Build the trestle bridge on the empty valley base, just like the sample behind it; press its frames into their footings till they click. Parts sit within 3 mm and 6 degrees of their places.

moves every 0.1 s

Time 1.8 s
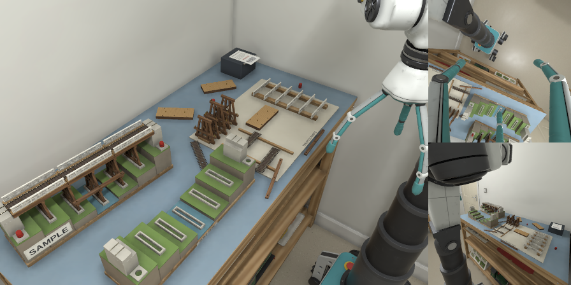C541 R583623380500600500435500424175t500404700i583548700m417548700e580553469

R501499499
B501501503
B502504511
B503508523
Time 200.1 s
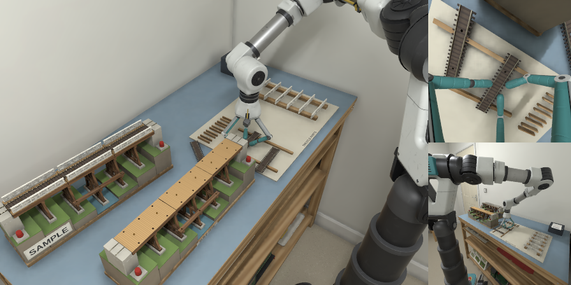C541 R528708481500600500421500561028t500477666i516511666m485511666e586584525

R501494499
R501488499
R501479498
R500470497
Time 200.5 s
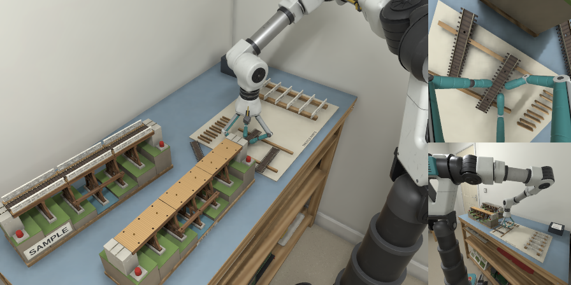C541 R528705481499600500421499561026t500477666i514510665m486510665e588583525

R499460495
R496451492
R494443487
R491437482
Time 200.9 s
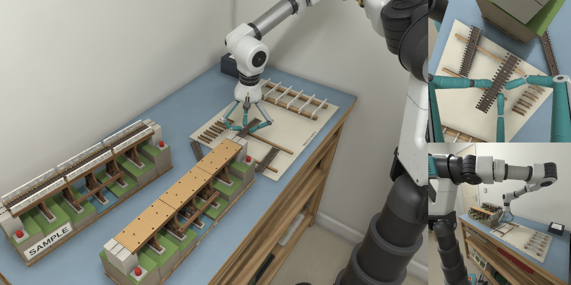C541 R526690479499600500421499561026t500477666i514510665m487510665e592580526

R489434479
R486434474
R481441467
R476451457
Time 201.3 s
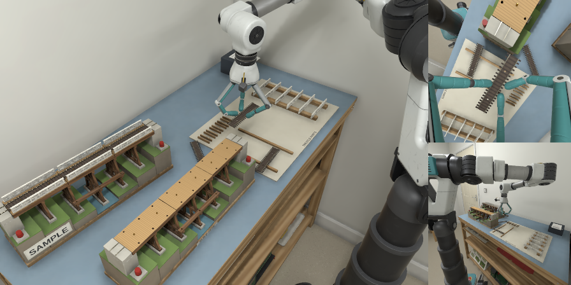C541 R521670470499600500421499561026t500477666i513510665m487510665e590579526

R470468448e445510488
R465482442
R463493439
R463499437
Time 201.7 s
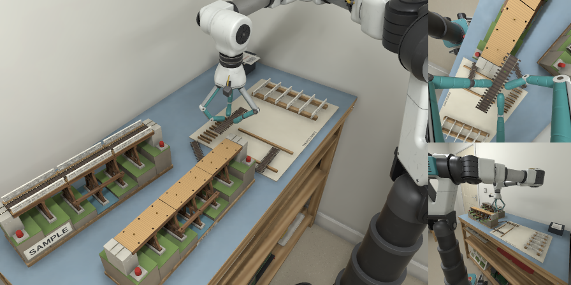C541 R510664453500600500421500561026t500477666i513510665m487510665e571583520

R463501437
R464502437
R463502437
R464502436
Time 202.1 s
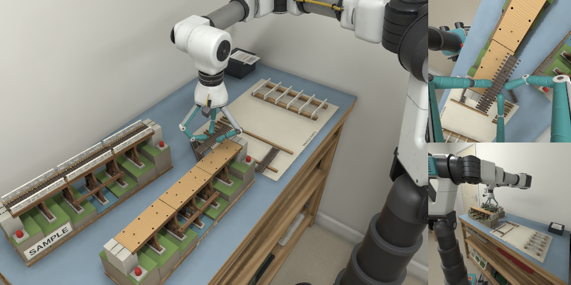C541 R497665433500600500421500561026t500477666i513510665m487510665e549587508

R463502436e446506452
R463502436e450505450
R463501437
R463501437
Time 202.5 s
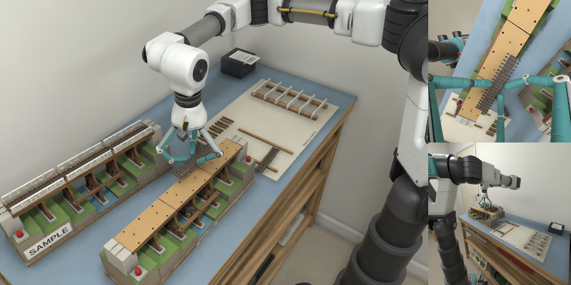C541 R485666414500600500421500561026t500477666i513510665m487510665e531589492

R464502437
R464502437
R464502437
R464501439
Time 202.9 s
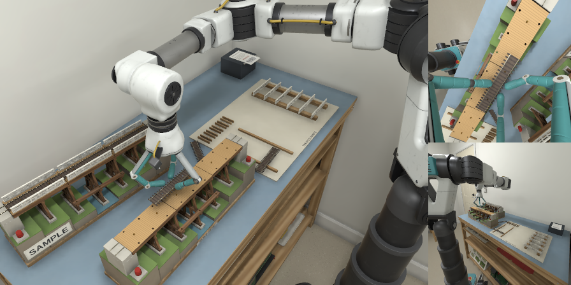C541 R473667394500600500421500561026t500477666i513510665m487510665e519591473

R467502443
R471502449
R476504458
R482506467
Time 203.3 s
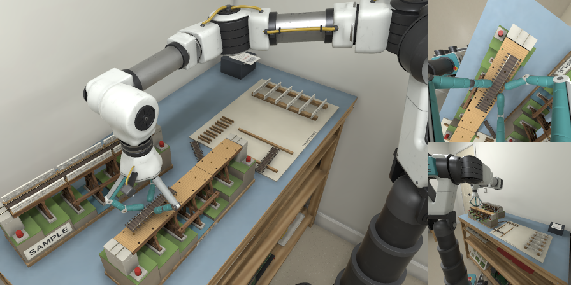C541 R463668378500600500421500561026t500477666i513510665m487510665e512592454

R488509478
R494510488
R498507495
R500504498
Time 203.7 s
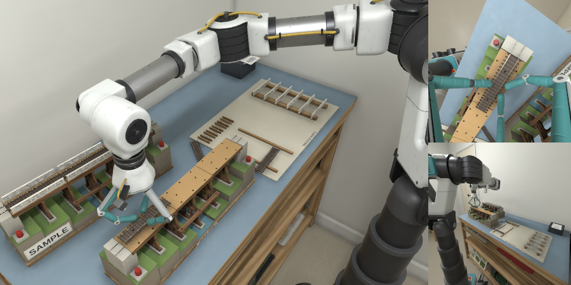C541 R461671374500600500421500561026t500477666i513510665m487510665e511593448

hold
hold
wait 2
R502500500501499500500
R502503500
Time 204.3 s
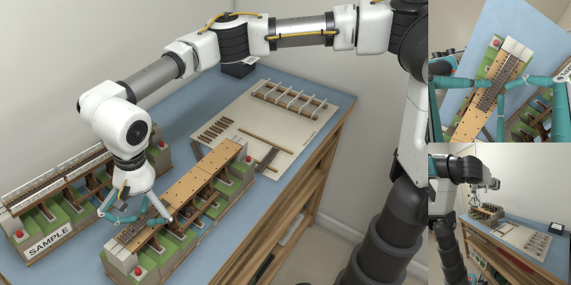C541 R461672374500600500420500561026t500477666i513510665m487510665e511593448

R501505500501499499500
R501505500
R501504499
R501503499
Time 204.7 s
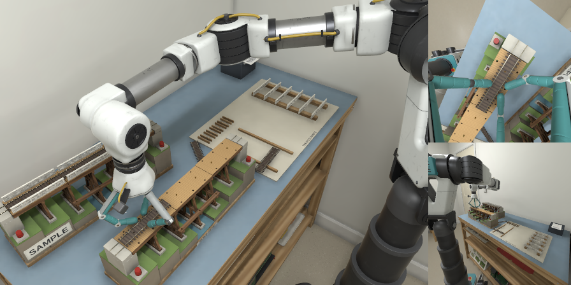C541 R461674375501600501420500560026t500477666i513510665m487510665e511594447

R502503499
hold
hold
hold
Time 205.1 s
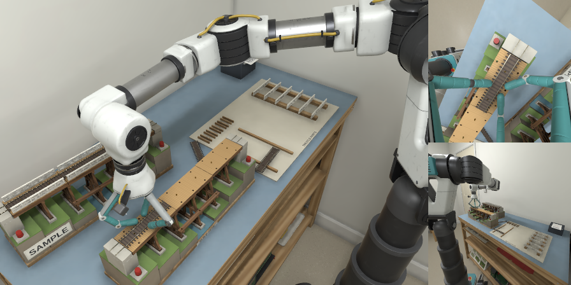C541 R461675375501600501420500560026t500477666i513511665m487510665e511595447

Rm501496498
R501499499t500503499i502498500m498499500
R501498499t500497500i508502502m492502502
Rt500494501i512504503m488504503
R501497499t500493501i512505502m488505502
Rt500496501i507503501m494503501
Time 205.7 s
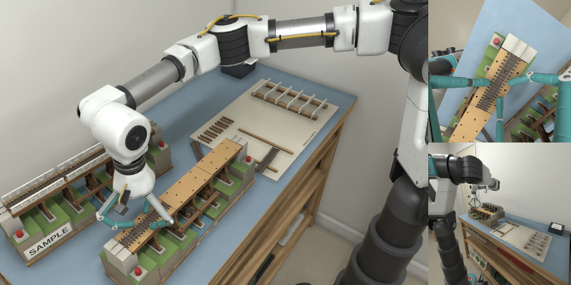C541 R461674375501600501420500560044t500471667i524514667m476514667e511594447

R502497499i502501500
hold
hold
hold
hold
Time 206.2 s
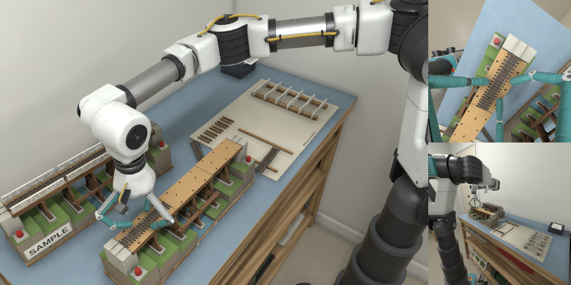C541 R461674375501600501420500560048t500470667i526515667m474515668e511594447

R502492501
R503486505
R506484516500499500500
R510488528500497500500
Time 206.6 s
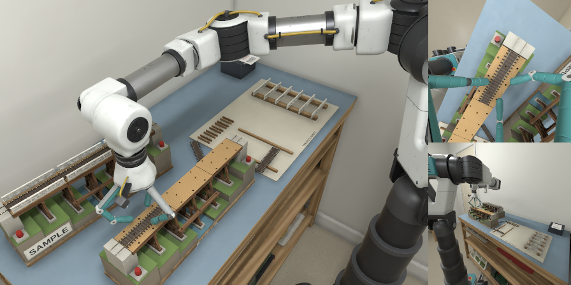C541 R462671377500600501420500560048t500470667i526515667m474515668e511593449

R514493542500493500500
R517498552500489500500
R519501560500485500500
R521503565500482500500
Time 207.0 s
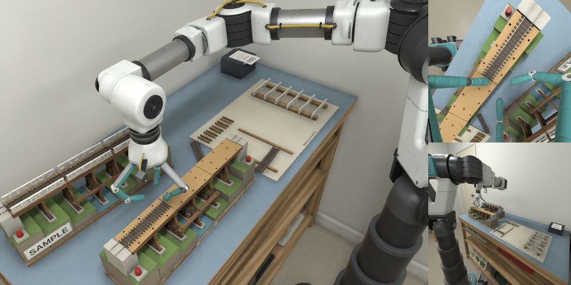C541 R466670394500600501413499549048t500470667i526515667m474515668e515592465

R522503567500480499500
R523503568500479499500
R522503568501479499500
R522504568501479500500
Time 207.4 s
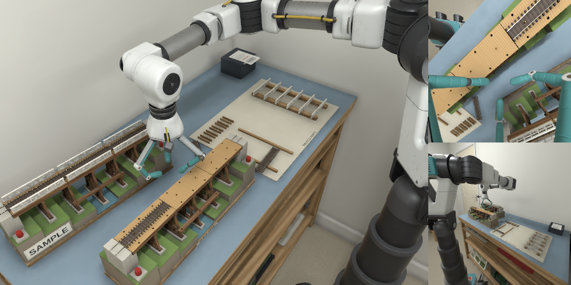C541 R473672416500600501404499528048t500470667i526515667m474515668e525592484

R522504568501480500500
R522503568500480499500
R522503568500480499500
R522506567500479499500
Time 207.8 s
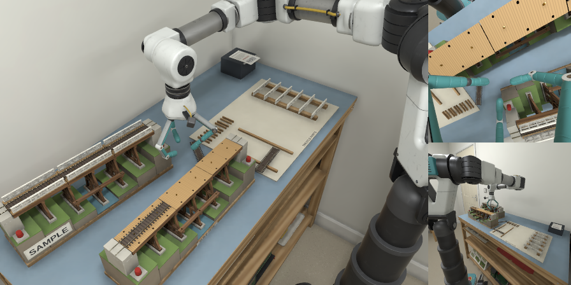C541 R480673437500600500400500506048t500470667i526515667m474515668e539590500

R520519561500479500500
R518533553500479500500
R514547543500480500500
R512554536500480500500e519509511
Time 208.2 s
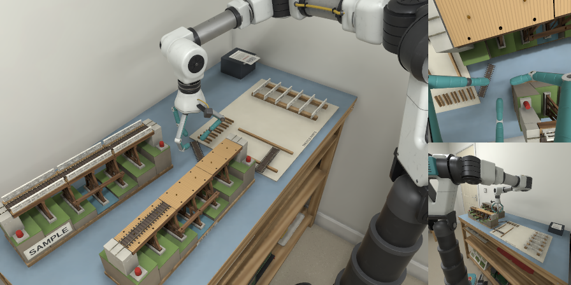C541 R485684454500600500401500484048t500470667i526515667m474515668e551591510

R510555530501483500500
R509552525501487500500
R508545519
R506538513
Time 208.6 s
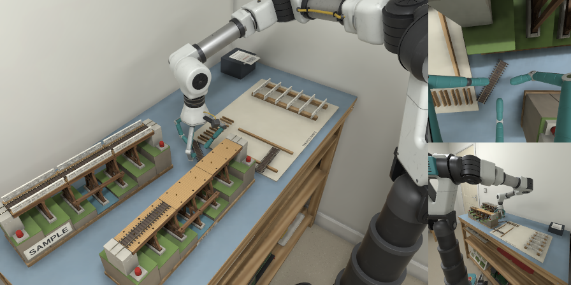C541 R488700462500600500405500470048t500470667i526515667m474515668e554594511

R503529507
R502521502
R501512500
hold
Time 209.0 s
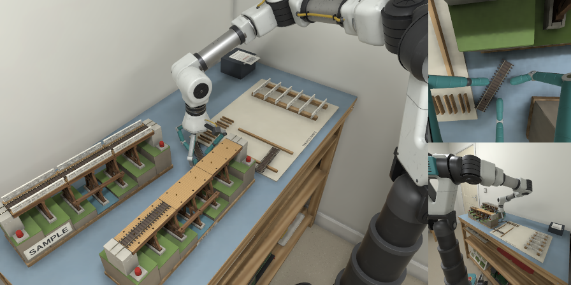C541 R488708464500600501405500470048t500470667i526515667m474515668e554597510

R501501499
hold
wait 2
R501500499
R501502499499499500500
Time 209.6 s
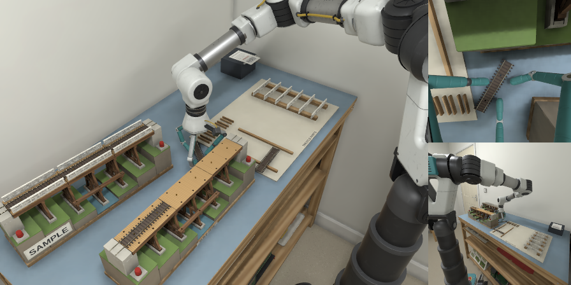C541 R488708464500600501405500470048t500470667i526515667m474515668e554597510

R502504499
R502506499
R502506499
R502507499
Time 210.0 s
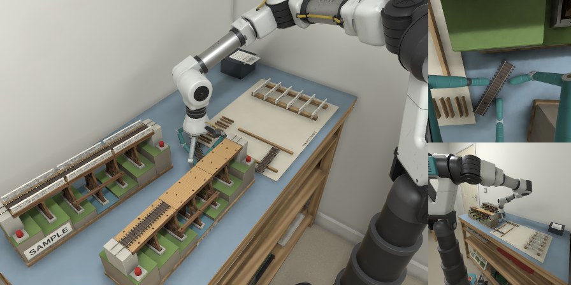C541 R488710464500600500405500469048t500470667i526515667m474515668e554598510

R501506500
R501506500
R501504499
hold
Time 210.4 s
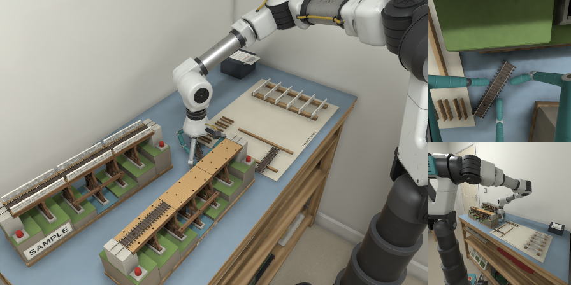C541 R488712464500600500405500469048t500470667i526515667m474515667e554599509

hold
R501497499
R501493499
R501490499t500500501
R501489499
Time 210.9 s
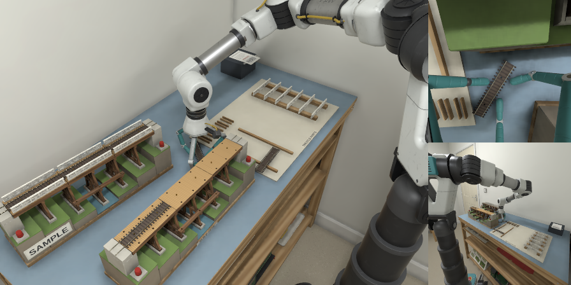C541 R488711464500600500405500469048t500470667i526515667m474515668e554598510

hold
hold
hold
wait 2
R502496499500499500500
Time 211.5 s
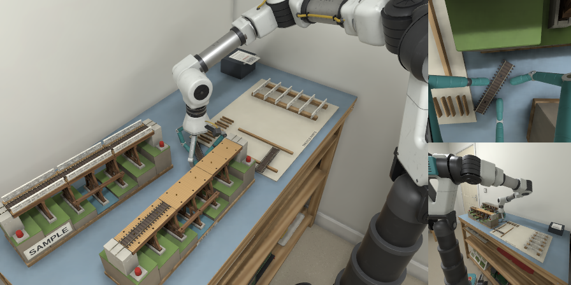C541 R488709464500600500405500469048t500470668i526515667m474515668e554598510

R502495499501498500500
R503494498501496500500
R503495498501494500500
R504497498
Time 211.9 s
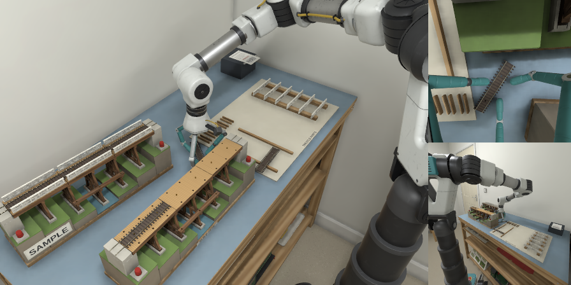C541 R489708464500600500406500466048t500470668i526515667m474515668e555597510

R504499498500496500500
hold
hold
hold
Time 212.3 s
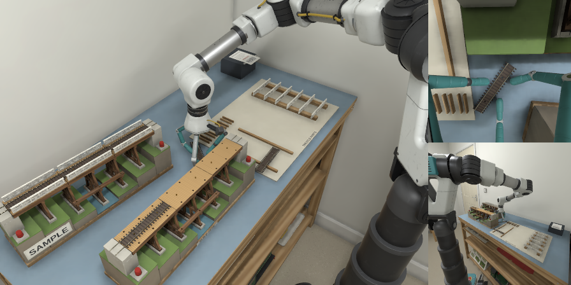C541 R489708463500600500407500462048t500470668i526515667m474515668e555597511

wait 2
R500497500500501500500
R499496500500502500500
R498497501500504500500
R498498500500505500500
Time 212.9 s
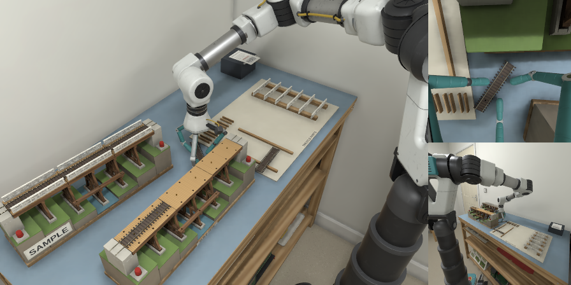C541 R489707464500600500406500465048t500470668i526515667m474515668e555597511

R499500500500505500500
hold
R500501499
hold
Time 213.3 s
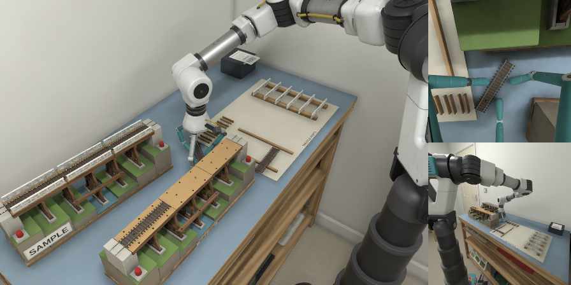C541 R488708464500600500405500468048t500470668i526515667m474515668e555597510

R501500499
hold
hold
R501500499
R501502499500501501500
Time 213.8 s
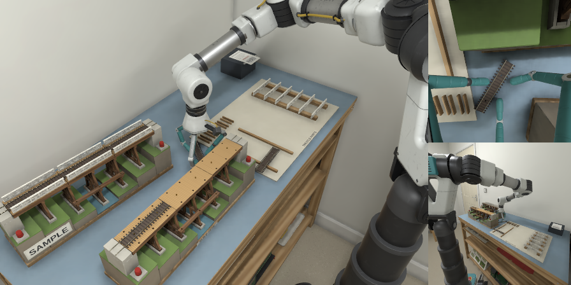C541 R488708464500600500405500468048t500470668i526515667m474515668e554598510

R501504499
R501506499
R501506499500501500500
R501507499
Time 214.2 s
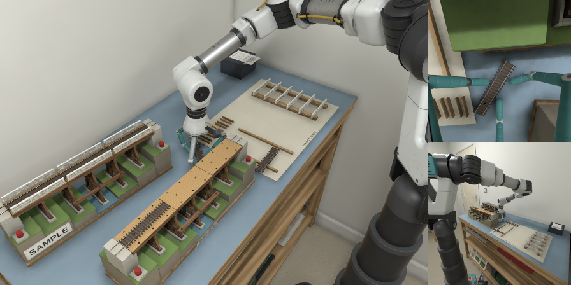C541 R488711464500600500405500469048t500470668i526515667m474515668e554598510

R501506499
R501505499
hold
hold
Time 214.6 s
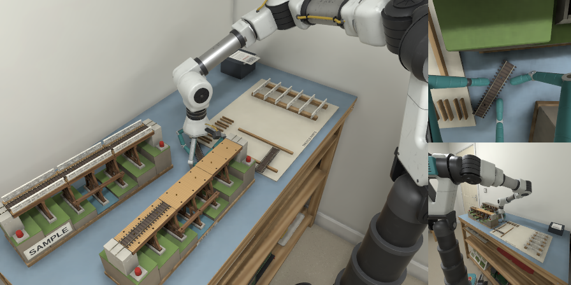C541 R488712464500600500405500470047t500471667i526515667m474515667e554599509

hold
R501498499t500499501
R501493499
R501490498
R501489498
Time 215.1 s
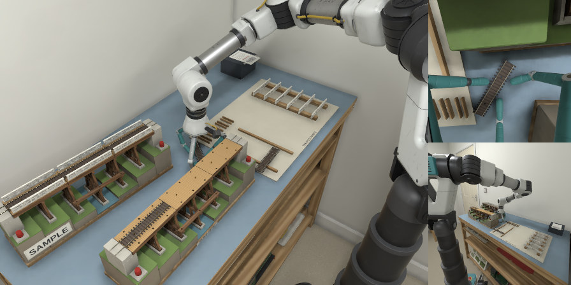C541 R488710464500600500405500470048t500470668i526515667m474515668e554599510

hold
hold
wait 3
R501500499
R501502499
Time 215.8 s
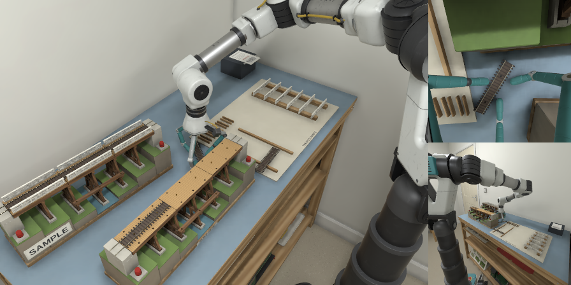C541 R488709464500600500405500470048t500470668i526515667m474515668e554598510

R501505499
R501506500500499500500
R501507500
R501506499
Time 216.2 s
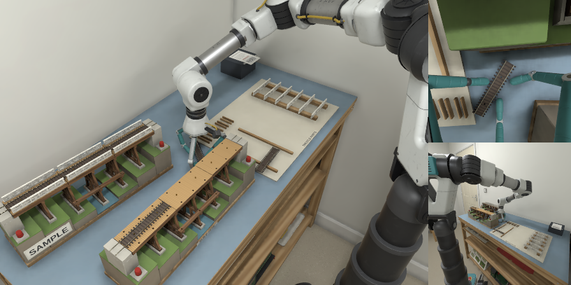C541 R488711464500600500405500469048t500470668i526515667m474515668e554599510

R501504499
hold
Rt500500501
hold
hold
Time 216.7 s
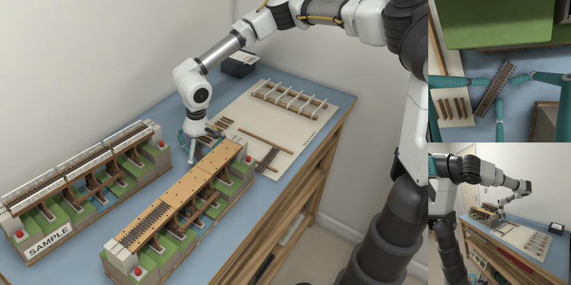C541 R488712464500600500405500469048t500470667i526515667m474515667e554599509

Rt500505501i496498500m504497500
Rt500510500i491495500m509495500
Rt500502499i498499499m502499499
Rt500504499i495497498m506497498
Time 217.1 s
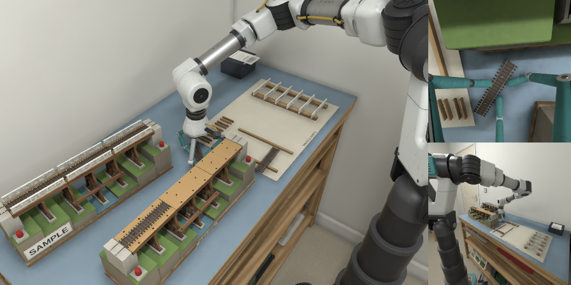C541 R488712464500600500405500469036t500476666i521512667m479512667e554599509

Rt500507497i492495496m509495496
Rt500508498
Ri493495497
Rt500507498i496494498m503494498
hold
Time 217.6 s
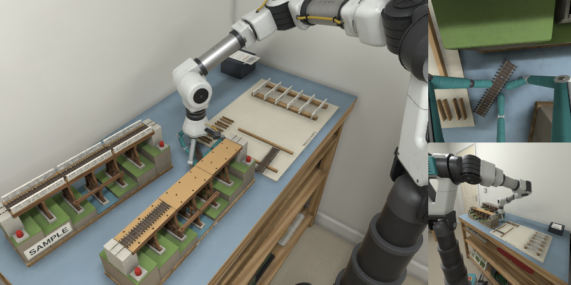C541 R488712464500600500405500469027t500477665i514512665m486511665e554599509

Ri499494499
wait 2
R502497499t500508498i500493499m500493499
R502492499
R502483499
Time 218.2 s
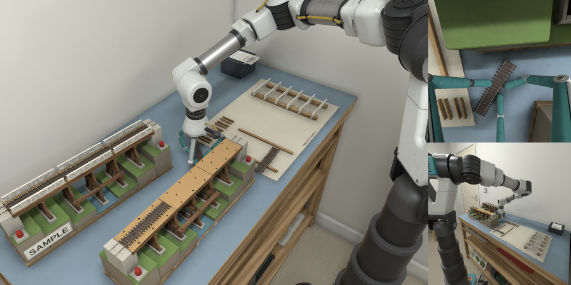C541 R488711464500600500405500469026t500476667i514510665m487510665e554599509

R501473499i497496498m502496498
R501462498
R501453496500501500500
R500446489500504500500
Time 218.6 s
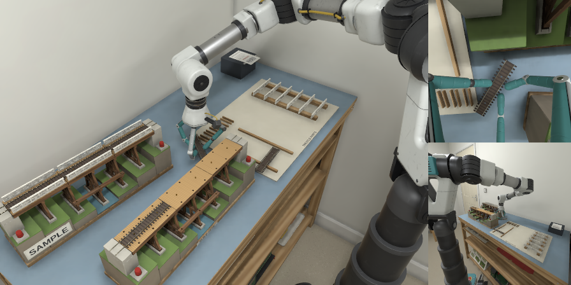C541 R488700464500600500405500469026t500476667i513511665m487511665e556595512

R499442480500508500500e497480502
R498445472501514500500e492485498
R497451466501518500500e486489493
R497458460500522499500e481492489
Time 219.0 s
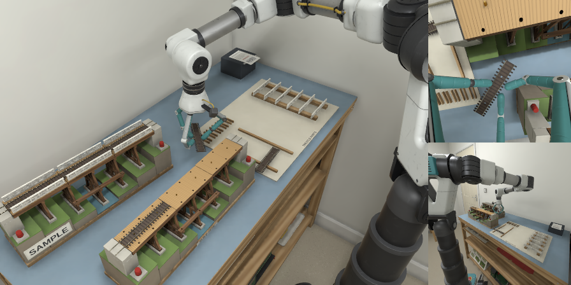C541 R487683455499600500401499484026t500476667i513511665m487511665e554590512

R496463457500523499500e478495486
R495468453500524499500e475497483
R495473451500524500500e473499480
R495479448500524500500
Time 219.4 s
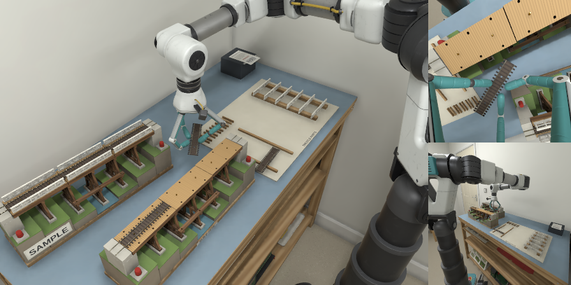C541 R485673441500600500400500510026t500476667i513511665m487511665e546589506

R495484447500524500500
R495489445500524500500
R495491445500524500500
R495493445500524500500
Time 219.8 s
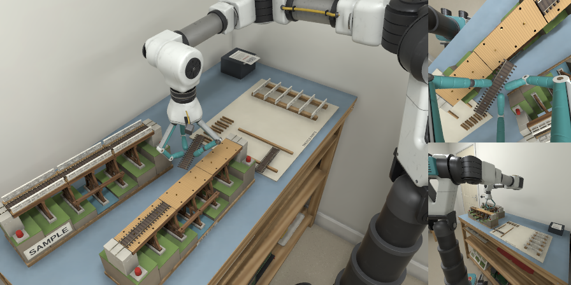C541 R483670424500600500407500535026t500476667i513511665m487511665e536590497

R495493446500523501500
R495494448500521501500
R496495451500519501500
R497498456500514500500
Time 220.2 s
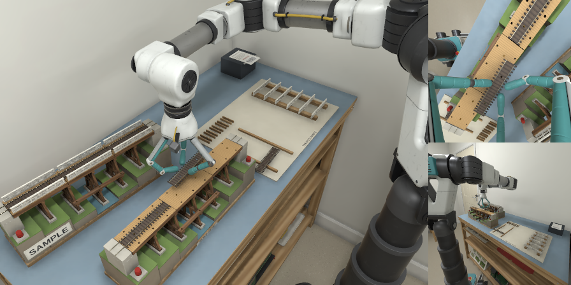C541 R481668408500600500417500556026t500476667i513511665m487511665e526591486

R497501462500509500500
R498505473
R499508484499502501500
R501507493
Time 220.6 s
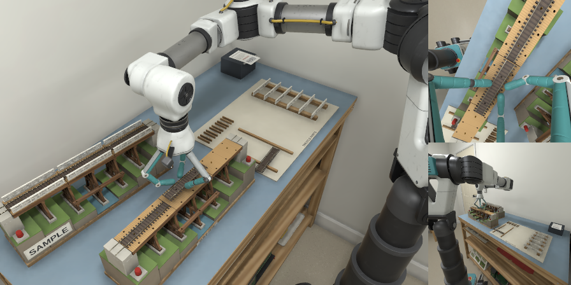C541 R480670400500600500421500561026t500476667i513511665m487511665e522593478

R501504497
hold
R501500499
hold
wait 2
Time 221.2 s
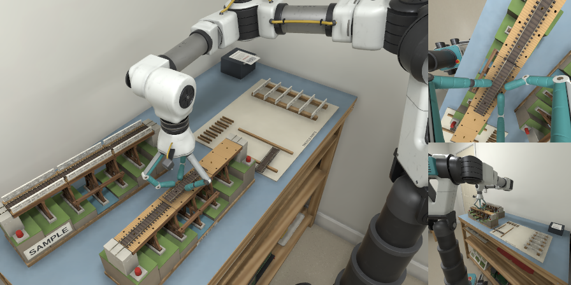C541 R480671399499600499421500561026t500476667i513511665m487511665e522594478

R501500499501500500500
R501502500501500499500
R501504500502500499500
R502505501
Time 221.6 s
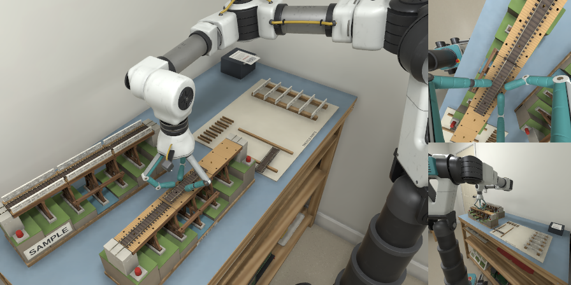C541 R480672400500600501421500561026t500476667i513511665m487511665e522594477

R502505500
R502504500
R501503499
R501502499
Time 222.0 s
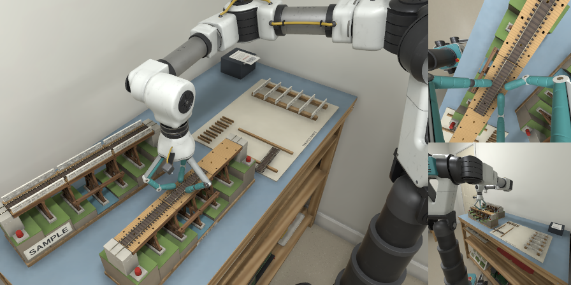C541 R480674400500600501421500561026t500476667i513511664m487511665e522594477

R501501499
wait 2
Ri499496499
Rt500507497i501497499m500497499
Rt500501498i506500501m495500501
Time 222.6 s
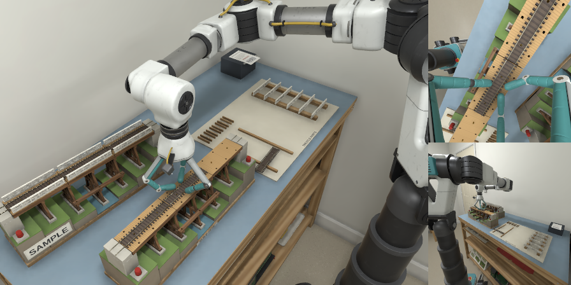C541 R480674400500600501421500561026t500476667i513511664m487511665e522595477

R501498499t500495500i512503503m489503503
R501497499t500494501i512504503m488504503
Rt500494502i509504502m491504502
Ri503502501
